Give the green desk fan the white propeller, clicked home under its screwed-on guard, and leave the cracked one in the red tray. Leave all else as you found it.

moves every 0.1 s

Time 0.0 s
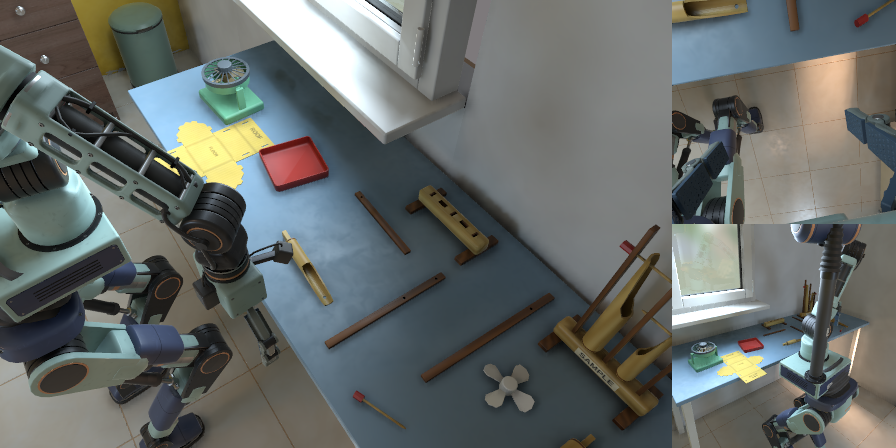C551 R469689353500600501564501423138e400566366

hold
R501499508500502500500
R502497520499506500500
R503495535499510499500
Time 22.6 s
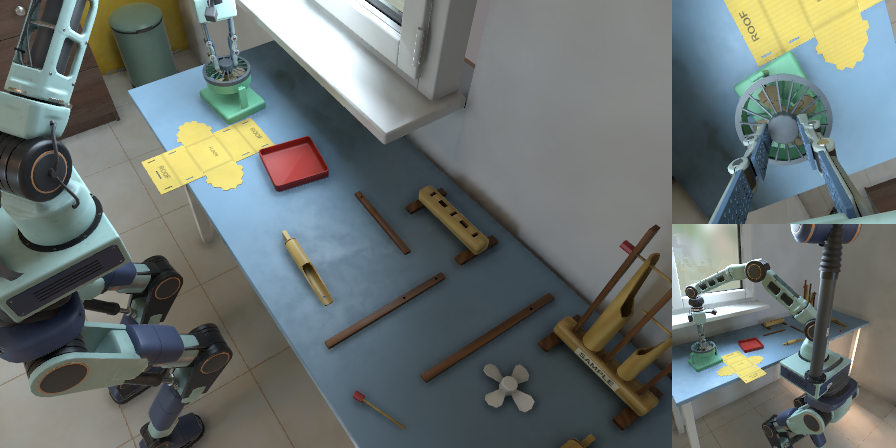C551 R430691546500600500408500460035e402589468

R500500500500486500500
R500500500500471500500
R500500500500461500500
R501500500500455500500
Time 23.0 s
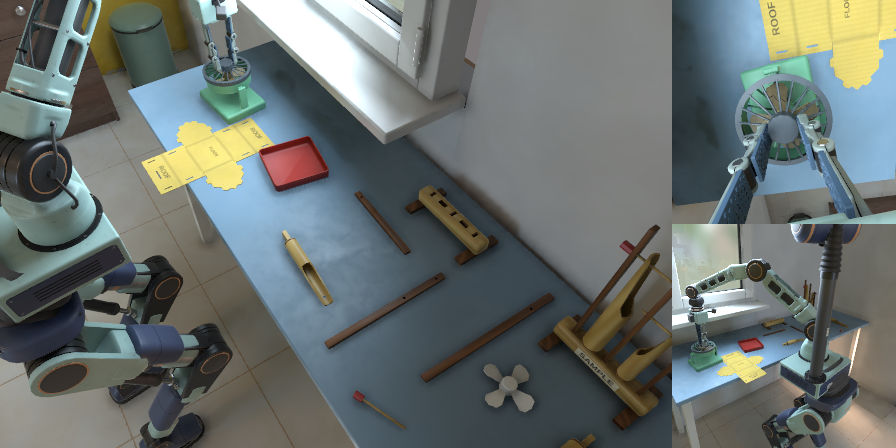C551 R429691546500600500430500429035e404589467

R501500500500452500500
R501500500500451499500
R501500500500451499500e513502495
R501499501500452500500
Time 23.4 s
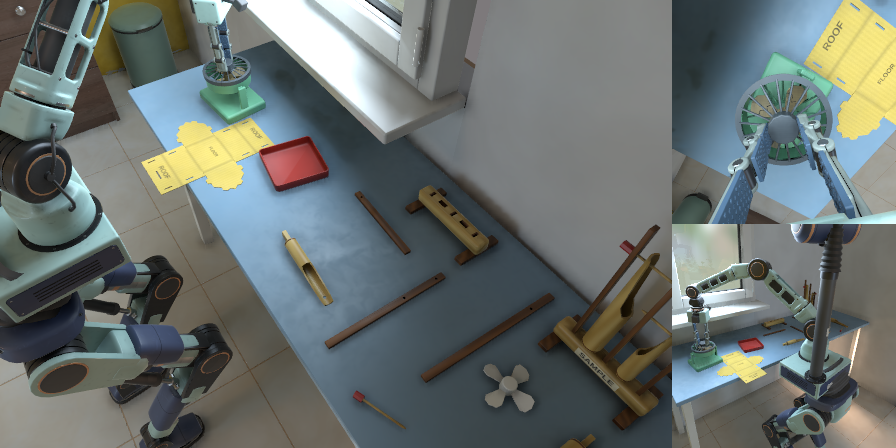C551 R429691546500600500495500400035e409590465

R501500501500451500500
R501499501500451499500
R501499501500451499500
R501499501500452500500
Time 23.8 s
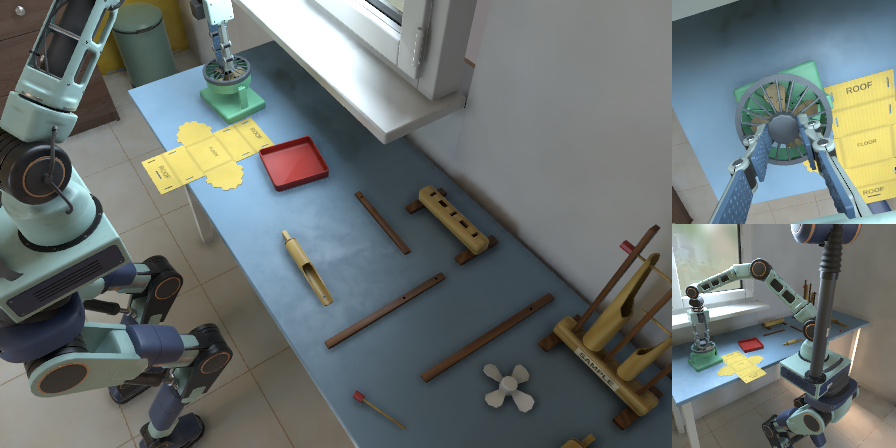C551 R429691545500600499564499423035e414591464

R501500502501451500500
R501500502501451500500
R501499502501451499500e514504495
R501499502501454499500
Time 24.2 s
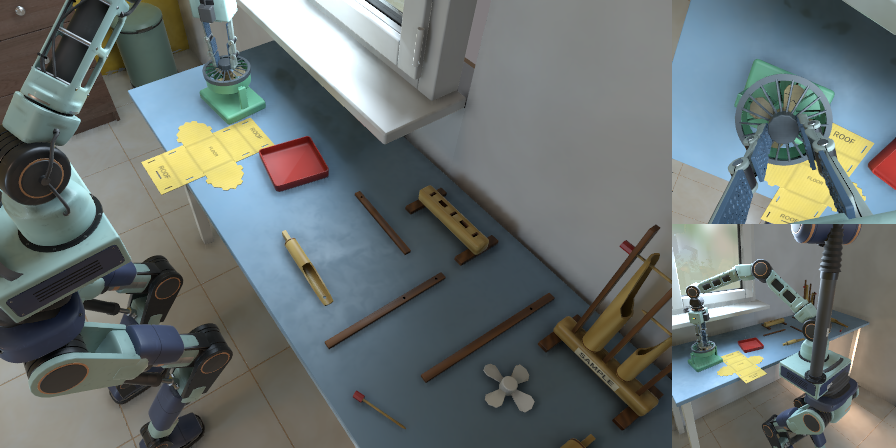C551 R429691545500600499599500487035e419593462

R501498502501472500500
R500498502
R500498502501499500500
hold
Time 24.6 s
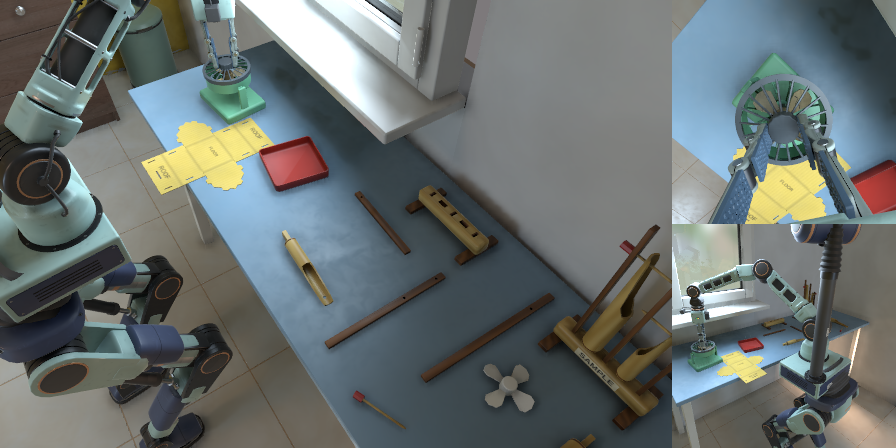C551 R430690545500600500599500513035e421593462

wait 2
R500498502
R500496502
R500494502
R499494499
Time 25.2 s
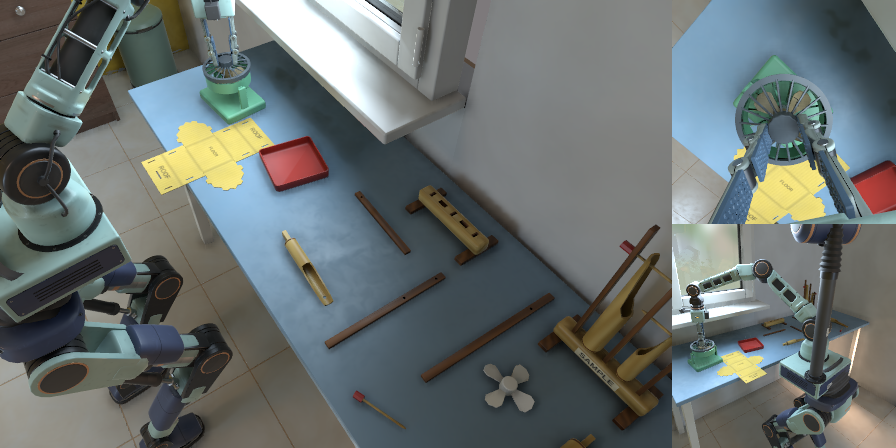C551 R430689546500600501599500512035e420593461

R499496499
hold
hold
R495490501
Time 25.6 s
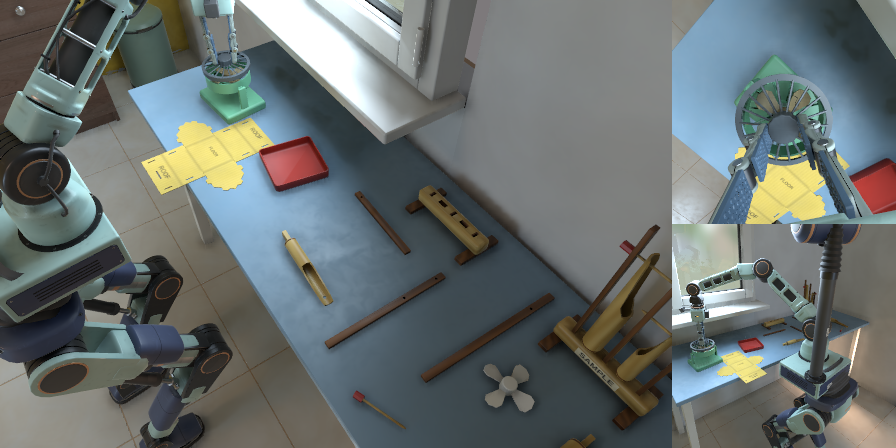C551 R430688546500600500599500512035e420593461

R488480501
R472478502
R458484503499500500500
R450494505
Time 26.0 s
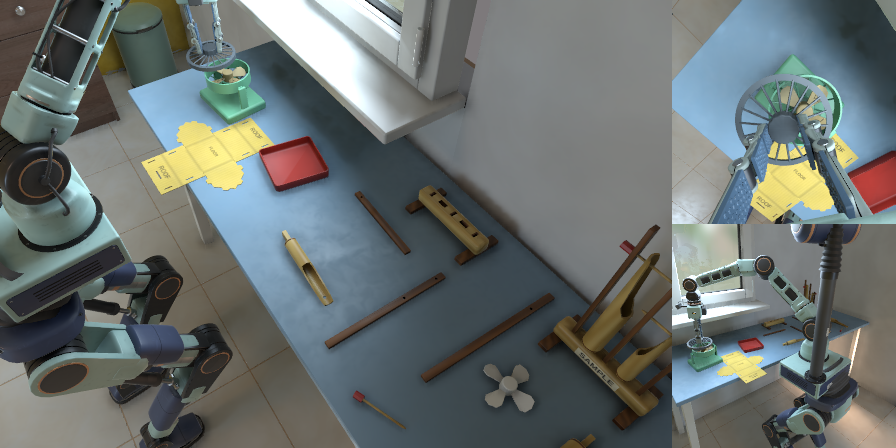C551 R418680546500600500599500512035e415588461

R448505505
R450515504
R453522504
R458531504
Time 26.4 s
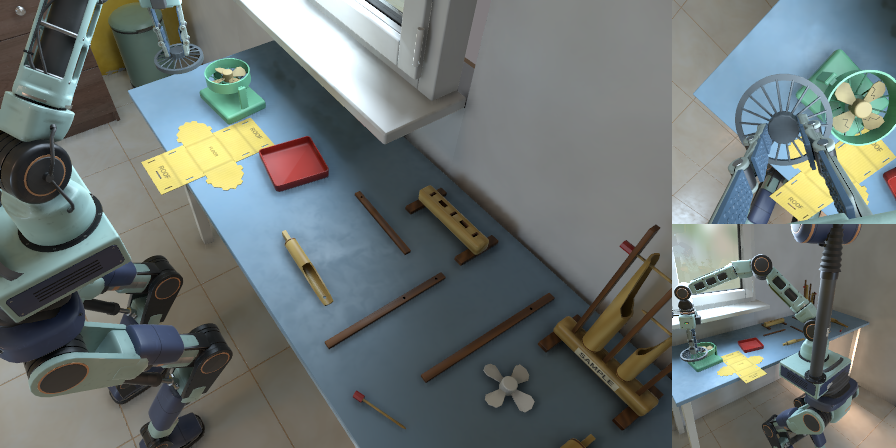C551 R396685548500600499599500512035e406588465

R465538504
R473544503
R481545502
R489541501e501517512
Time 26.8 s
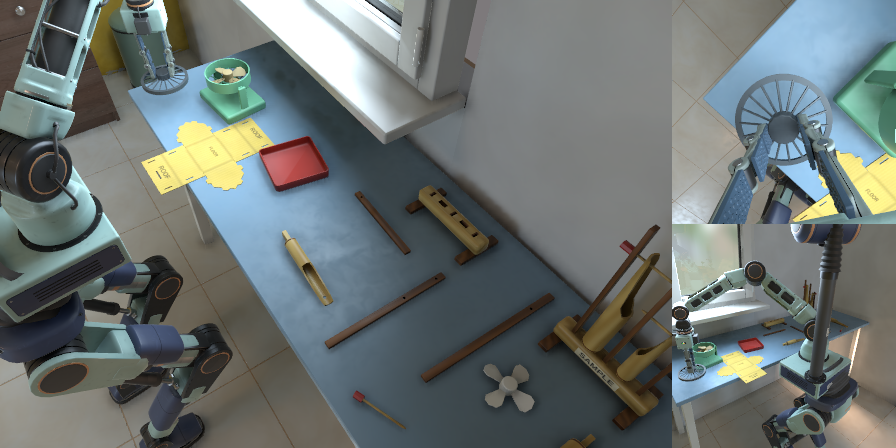C551 R384704549500600499599500512035e402594472

R495535501
R498526500
R500518500
R500509500
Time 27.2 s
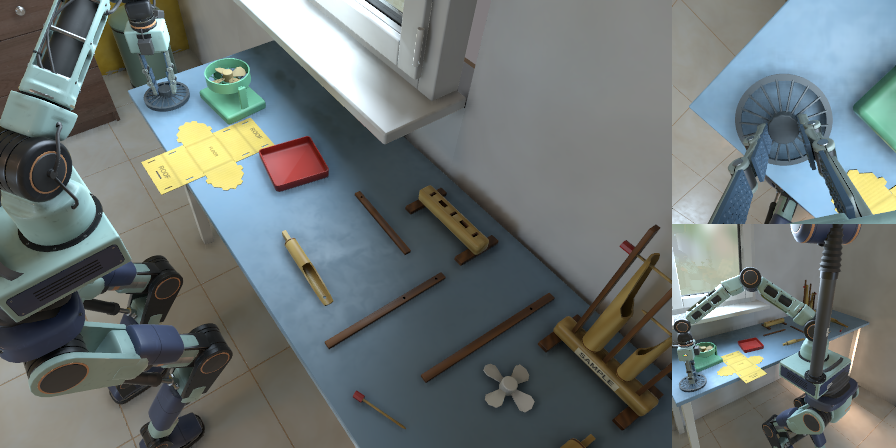C551 R382716549500600499599500512035e402600476

R500504500
hold
R500502500500500499517
hold
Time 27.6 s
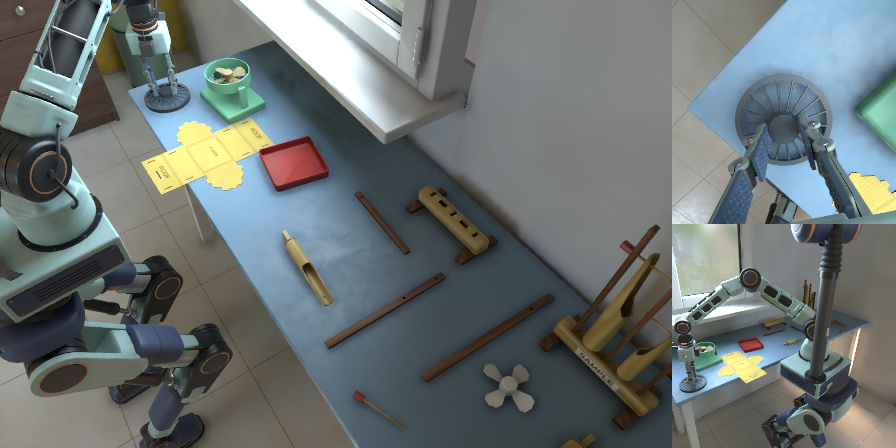C551 R382716549499600500599501512036e403600476

hold
hold
hold
hold
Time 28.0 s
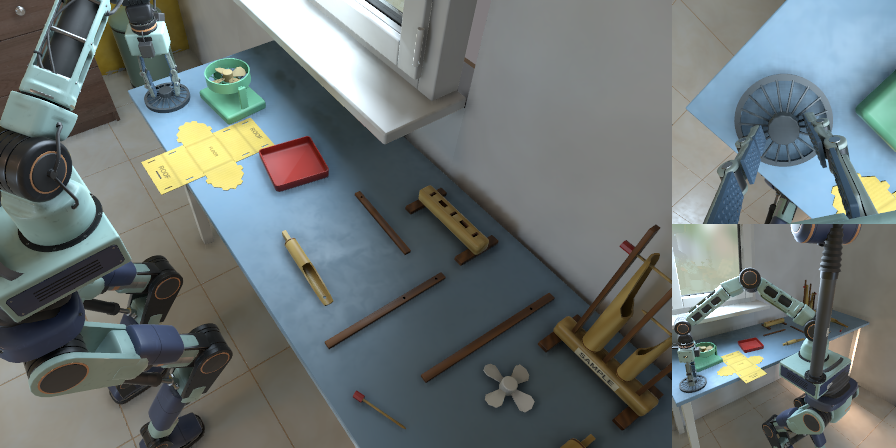C551 R382717549500600500599500512052e402600476

R501487500
R502473499
R508460499
R516455498
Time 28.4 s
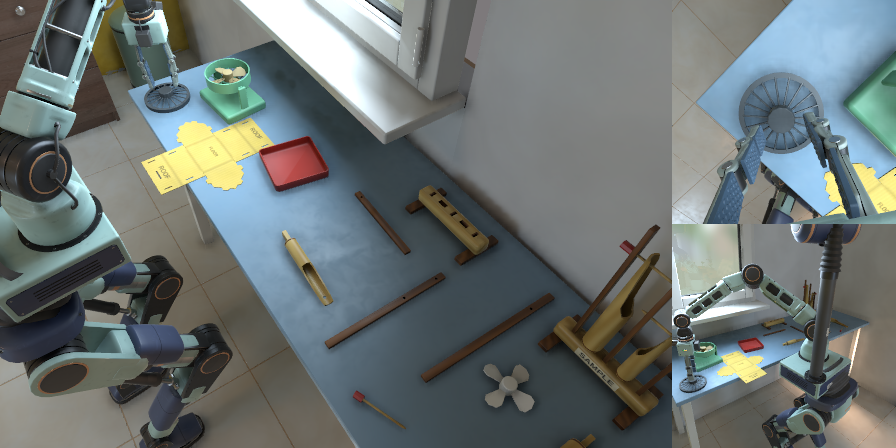C551 R384707549500600500599500512052e402595473

R528457497
R537464496
R546473496
R550481496
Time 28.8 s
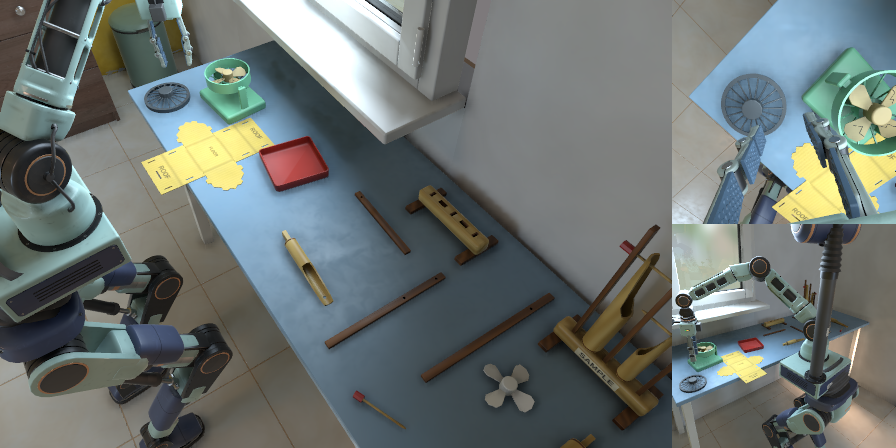C551 R399690548500600500599500512052e408589465

R553489495e523503490
R552494495
R546500496
R537503497
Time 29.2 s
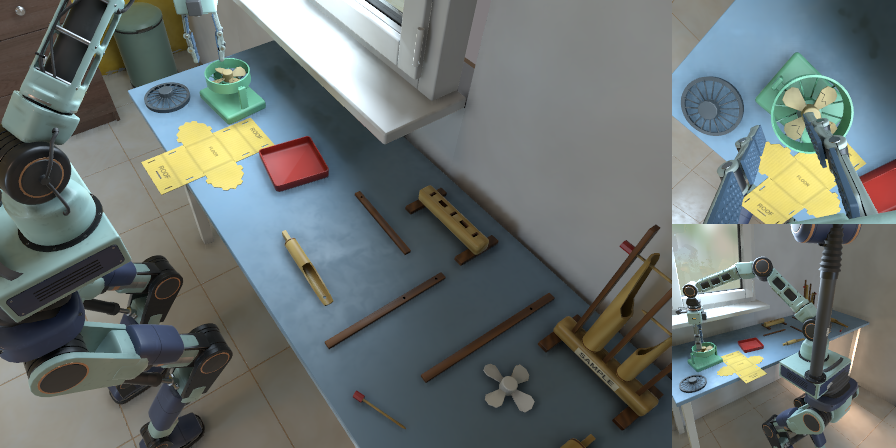C551 R421687546500600500599500512052e417591462

R527506498
R517507499
R508505499
hold
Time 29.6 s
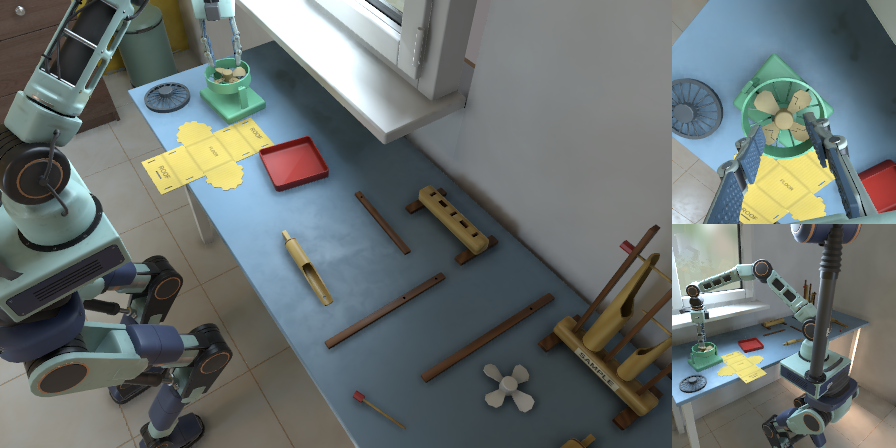C551 R430690546500600500599500512052e420593462

hold
hold
R499509500500500500488
R499517499
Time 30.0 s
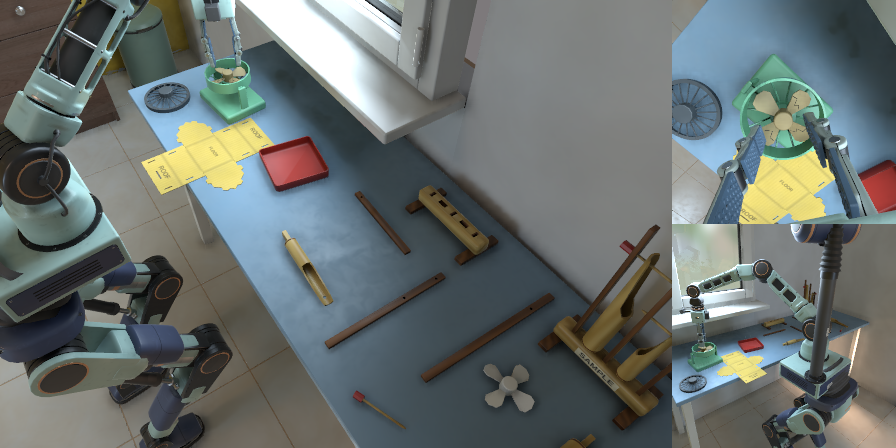C551 R430691545500600500599500512051e421594462

R499518499
R499514500
R500509500
R500505500
